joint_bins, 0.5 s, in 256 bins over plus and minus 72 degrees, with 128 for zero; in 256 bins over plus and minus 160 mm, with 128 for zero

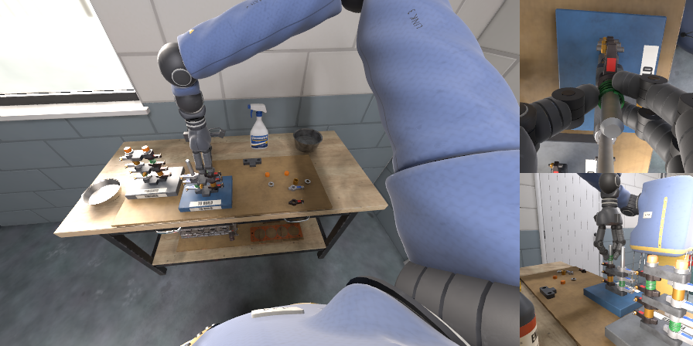R joints 119 16 -114 111 -65 20 14, 666 42 188, 0 1 -100, -99 17 0, 10, tips 0 -17 176, 15 14 177, -15 18 178. Torso joints 698. Base. Head -15 45. Camera 136 -24 655, 67 -18 -72, -26 -97 0

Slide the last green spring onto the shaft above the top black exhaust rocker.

127 128 128 128 128 126 128 24 128 111 135 128 140 132 128 145 134 128 128 128 128 128 128
